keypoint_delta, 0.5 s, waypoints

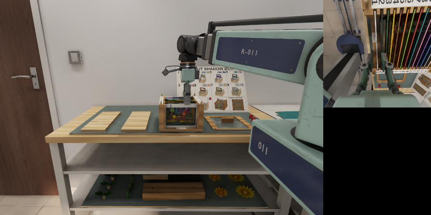R 107 162 734, 0 100 0, 2 0 100, 21. Base. Camera 1108, 0 25 97, 100 1 0

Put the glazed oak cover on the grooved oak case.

R558467523500499480501499521 B500500500
